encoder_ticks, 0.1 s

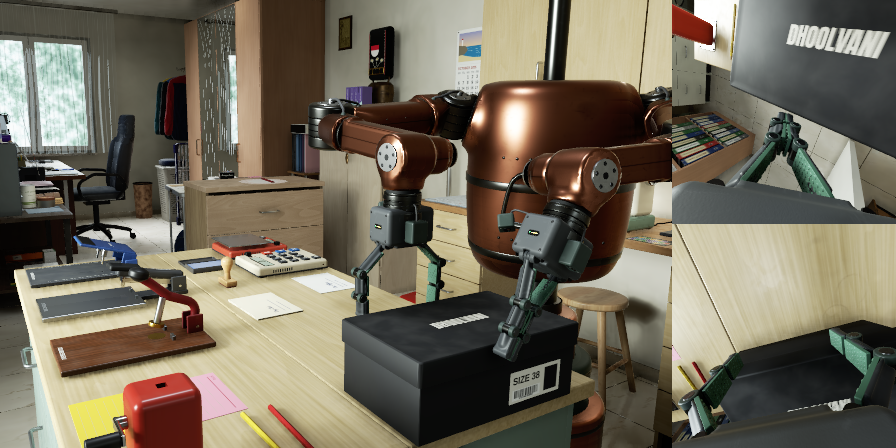R joints 72 61 -70 95 86 -83 5, 640 -299 887, -1 0 -100, -70 72 0, 138. L joints 84 12 -70 50 76 -56 99, 806 -125 906, 34 -36 -87, -61 62 -50, 0. Torso joints 389. Camera 1605 -182 1212, -96 -23 -18, -23 97 1
2862,2737,1254,3133,3025,1099,2108,138,3009,2185,1249,2619,2908,1408,3176,0,389

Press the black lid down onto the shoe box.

2881,2747,1268,3148,3042,1079,2111,138,3025,2214,1253,2664,2914,1386,3199,0,388
